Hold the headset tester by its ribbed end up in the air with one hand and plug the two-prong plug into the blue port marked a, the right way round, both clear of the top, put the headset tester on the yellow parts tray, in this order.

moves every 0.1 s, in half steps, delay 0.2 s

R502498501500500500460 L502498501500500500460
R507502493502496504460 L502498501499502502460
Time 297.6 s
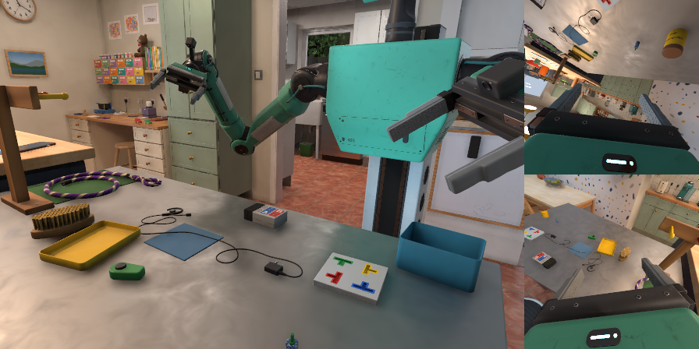C517 R436511479479543412406466506110e483560572 L542521336416554503513525404110e663544349

R520508480506490509460 L500498503496506502460
R533518460508480516462 L498500503492508504460
R547526445513470524500 L494500505489512505460
R555530433516464529500 L493500507487516508476
R559534427517462532500 L491498509486520510500
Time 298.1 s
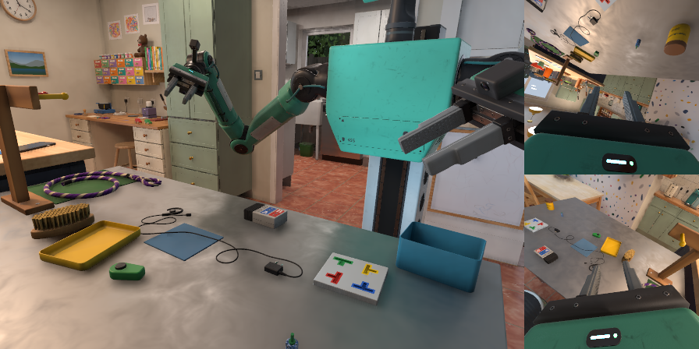C517 R442514471486547413411456491042e481558571 L541522336415552505506520402026e663545349

R562536424517460532500 L490500507483522510500
R562536424517460532500 L490500507480524510500
R562534426517460532500 L490502507480526510500
R562534426518458533500 L491500509482526512500
R554532435516464529500 L491500509483522510500
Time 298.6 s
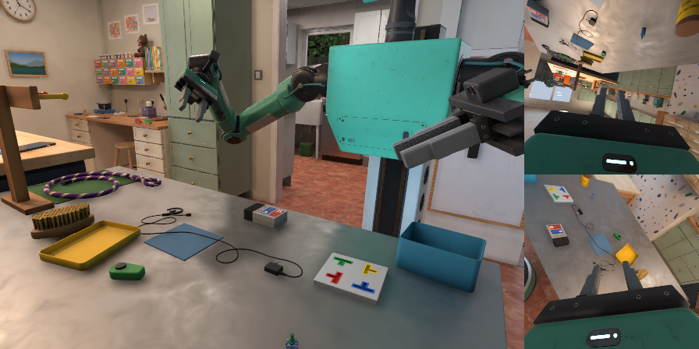C517 R457524451501558419436438455042e470544571 L538522338412546516485504401020e661548350

R540526450512472521500e450404481 L493500507487516508500
R533520464510478517500e462460463 L495500507488514506500
R530518465509478519500e468528431 L495500507488514506500
R539524449511472523500e468576386 L494500508487518508500
R550532433515464528500e467582356 L491500509484522508500
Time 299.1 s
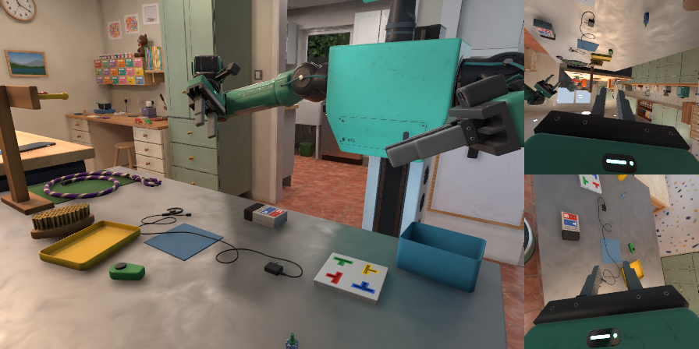C517 R468532436508570429467435432042e457528563 L535523340413541525468489406020e657550351

R556534425517460532500e472562347 L490502507483524510500
R558536426518460533500 L491502509482524512500
R556534429517462532500 L493500510480524510500
R556534429517460532500 L492500511480524510500
R554536428518460530500 L490502510480524510500
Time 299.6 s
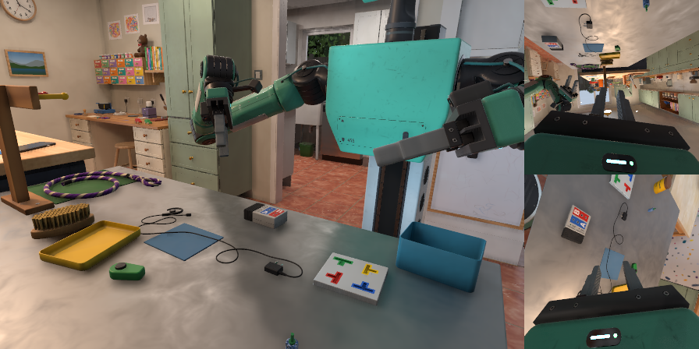C517 R482542416509583445512444418042e450543525 L532523342416538538450470419020e652552351

R554536428518460530500 L490504510480524510500
R554534428518460533500 L492502511480526510500
R552532427517460532500 L492500511482524512500
R552532427517462532500 L490502510482524512500
R551534428517462532500 L490504510481524509500
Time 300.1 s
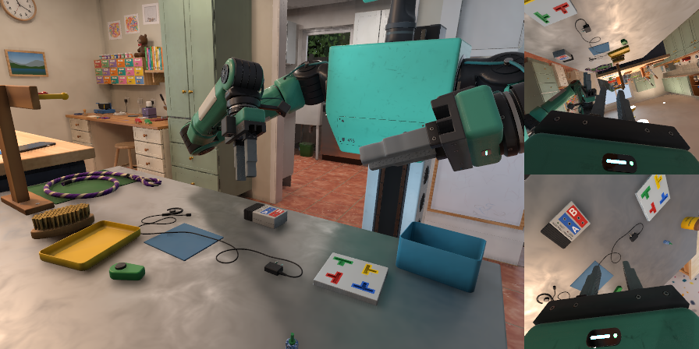C517 R495550398502592461552465422042e452542492 L530524344421537549439454436020e644553351

R551532428517460532500 L491502509481524509500
R548534429515460530500e533454398 L493500510481522509500
R539546435513468526500e530462420 L493502510484520508500
R524558446510476520500e531488443 L494502508487516508500
R508558464506486509500 L495500507489512505500
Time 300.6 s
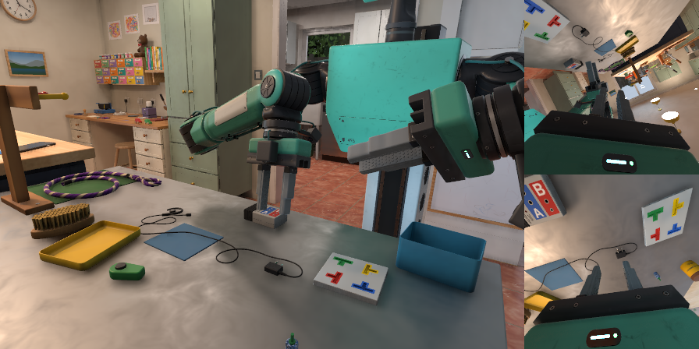C517 R507561378487596474581495442042e460533465 L528525346429539558432440458020e637552350

R498546482 L495498507492508504500
R493528495 L497498505496506502500
R497512500
R499502502 L500498503
hold
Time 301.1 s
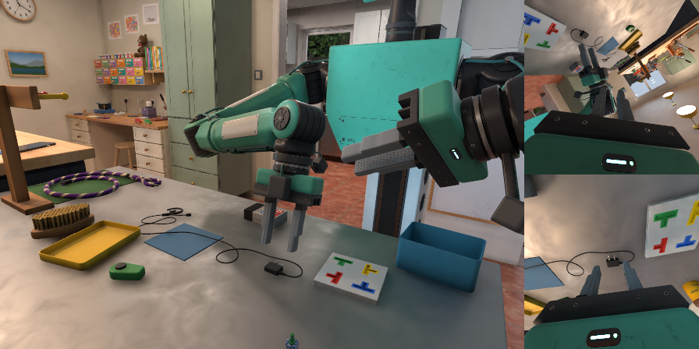C517 R507571373485596476585500447042e463536461 L527526346432540561432435466020e635551350

hold
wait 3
R501496506 L501496506
hold
L499496504
hold
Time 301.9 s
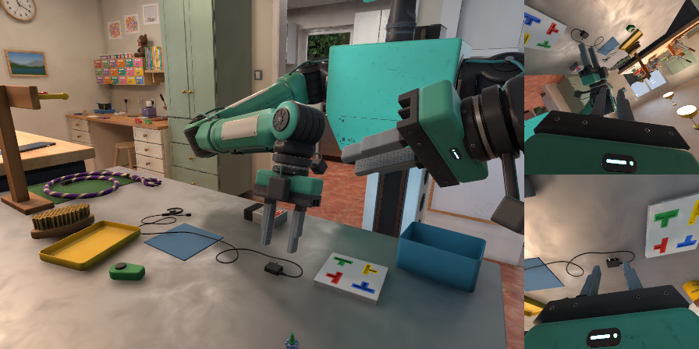C517 R508571373485596475585500447042e463536462 L527526347432540561432435466020e635551350

hold
R500510500499502502495
R501524496
R499530494
R496528495
R495522497
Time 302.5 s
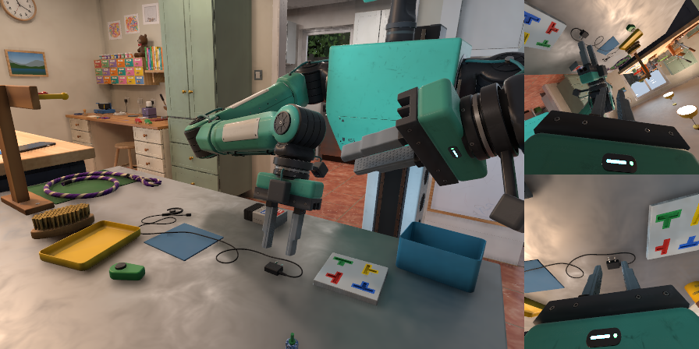C517 R508574372484596475584500446037e464537462 L527525347432540561432435466020e635551349

R498514499
R500506500
hold
hold
R500500503
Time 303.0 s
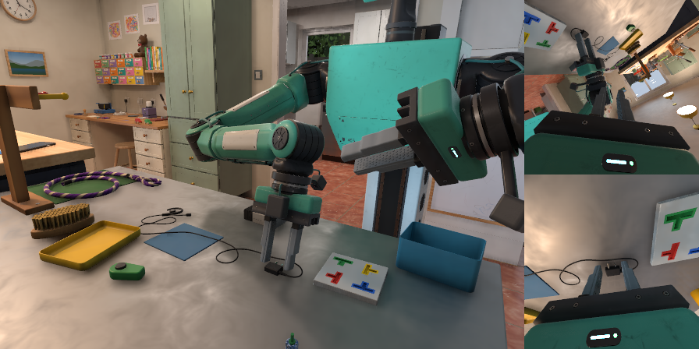C517 R507579371484596475584501446037e464539462 L527525347432540561432435466020e635551349

hold
hold
R499498502500500500485
hold
hold
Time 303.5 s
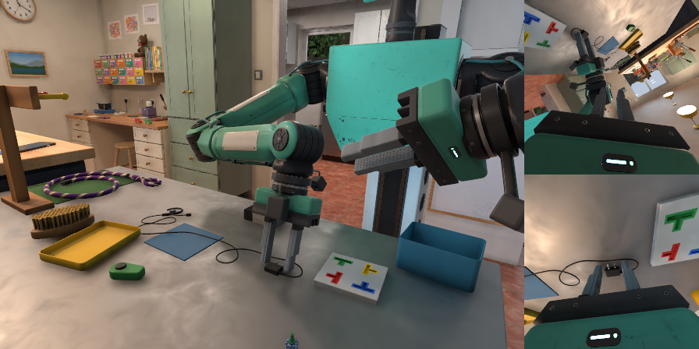C517 R507579371484596475584501446027e464539462 L527525347432540561432435466020e635551349

hold
R500496503498500499492
hold
R500496503
R500482503 L498500506495506504500
R502460501 L495500507489512505500
R503436500496496499500e495480494 L491502509484520508500
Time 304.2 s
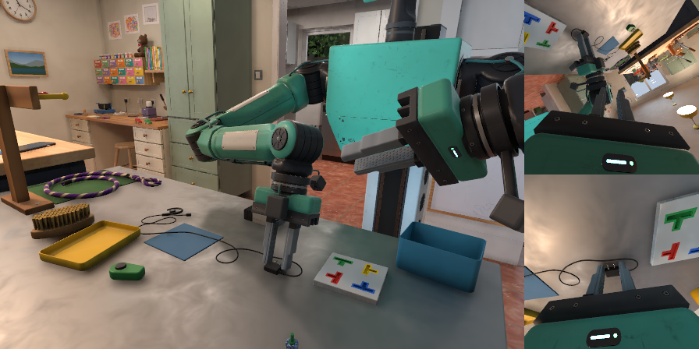C517 R507578371484595475584500446027e464538462 L527526347432540562432434468020e634551350

R506422499488492496500e489480502 L491502509477528511500
R508426496476484493500e479488522 L487504511474534513500
R513440492465476490500e477504540 L486504512471536516500
R516450492461472489500 L486504512471536516500
R517450493459472488500 L487504511471536516500
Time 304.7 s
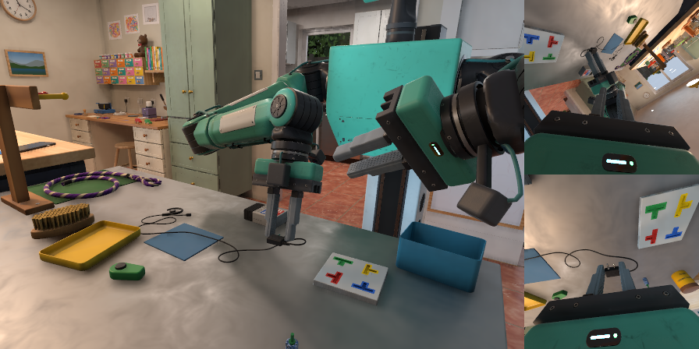C517 R508562370490592462589491454027e460535466 L524527348443546568434425496020e625548348

R517448493459472488500 L489506509472536515500
R517450493459472488500 L487506508471536514500e464466492
R516452494462472488500 L487506508470536515500e470458486
R517456497464476489500 L487508511471536516500e473464490
R514464498471482492500 L485520521476530513500
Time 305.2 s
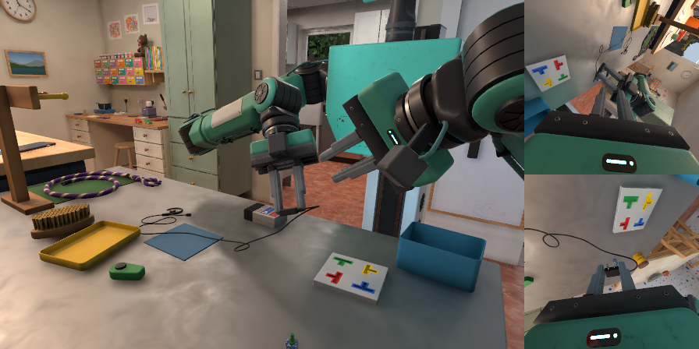C517 R513548367515570431594469489027e455539479 L520529351461558572454420539020e616540346

R508474499482488494500 L480530532484520508500
R506486499491492496500 L480530535492510504500
R504494501 L486524530496504502500
L494514518
L499506509
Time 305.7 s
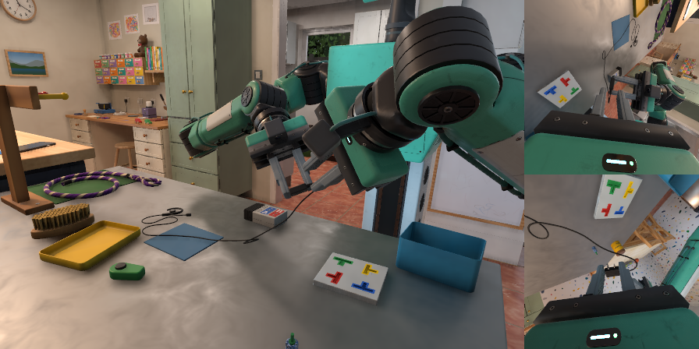C517 R515543366526558423593464504027e454542484 L516535357468564570468423555020e612540348

R502498501
L500498503
hold
hold
hold
hold
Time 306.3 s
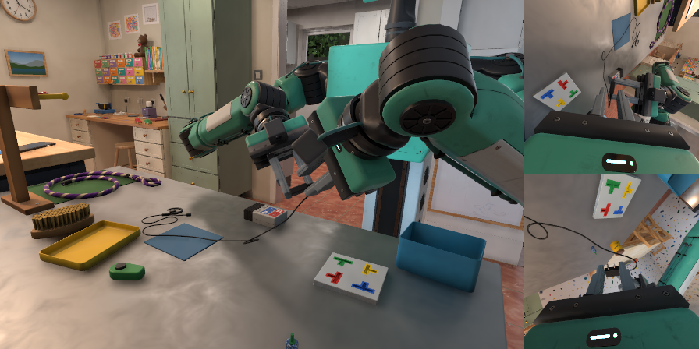C517 R515543366526558423593464504027e454542484 L515537358468564570468423556020e612541348

L504498501
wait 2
R502498501
hold
L500500503
L495506514504502498500
L490514525510504497500
R502500501 L487518528
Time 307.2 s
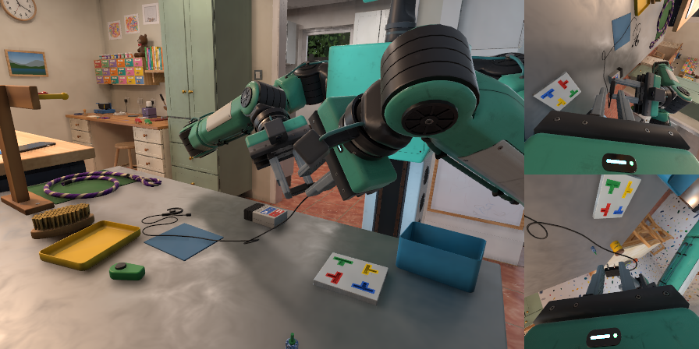C517 R515543366526558423593464504027e454542484 L515537359469564571468423555020e612542348

L490518525504502498500
R503498502 L495514521
L496510517
L497504510
hold
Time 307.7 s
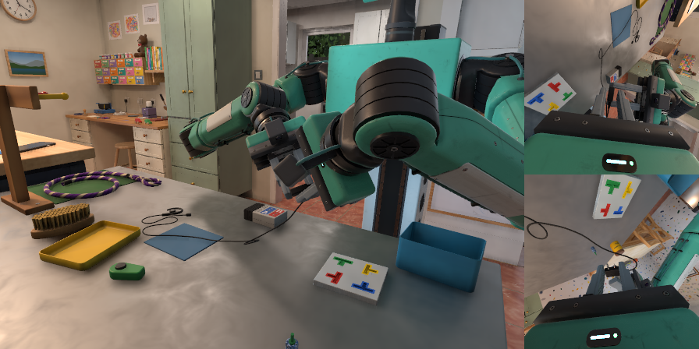C517 R515543366526558423593464504027e454542484 L513542365471561574467421552020e610545350

hold
L502498501500500500480
hold
hold
hold
hold
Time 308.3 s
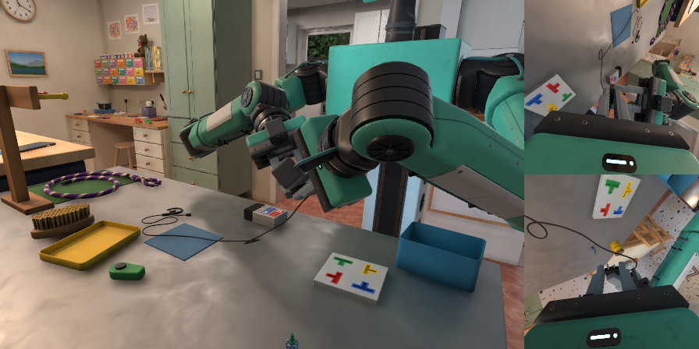C517 R515543366526558423593464504027e454542484 L513542365471561574467422553009e610545351

hold
R502500501499500502540
R502500501499500502540
R502498501500500500535
hold
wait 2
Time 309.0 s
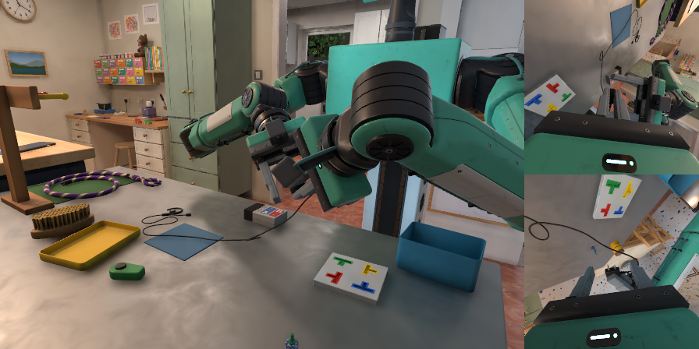C517 R515543366526558423593464504072e454542484 L513542365471561574467421552009e610545351

R499492509
R494480525
R486472547502504497500
R478468565508510489500
R476480569516518482500
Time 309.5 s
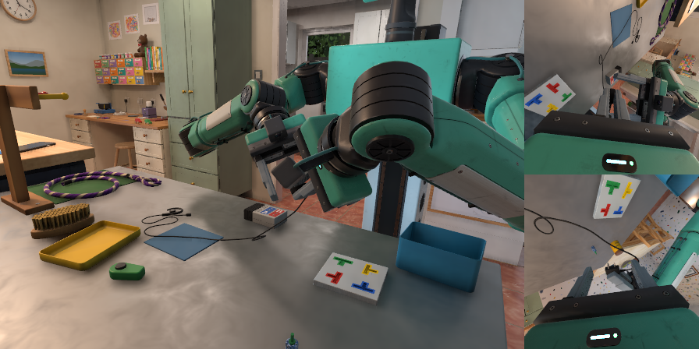C517 R514540369526558423593464504073e452540487 L513542365471561574467421552009e610545351

R478502558524528473500 L500500503
R481518548528532468500 L499502502499498502500
R483520544527534465500 L499502502
R482520546529534466500 L499502502497500500500
R484520547529534466500 L498502503497500500500
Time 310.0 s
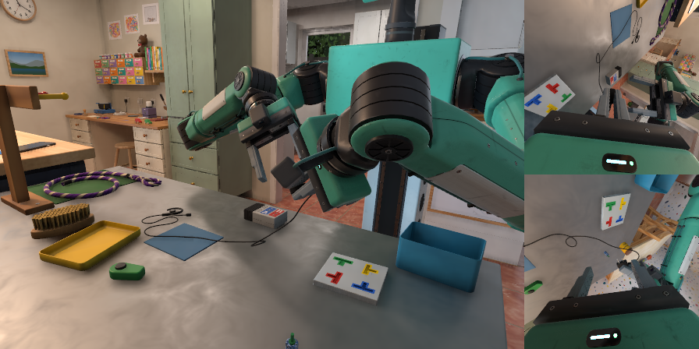C517 R508540385523566428581446476073e450539498 L512542365470561573467421553009e610545351

R484520547529534466500 L497502505497500500500
R484518547529534466500 L497504505497498500500
R484518547529534466500 L498504503496498502500
R484518547529534466500 L498504503
R485518546529534466500 L497504505496500502500
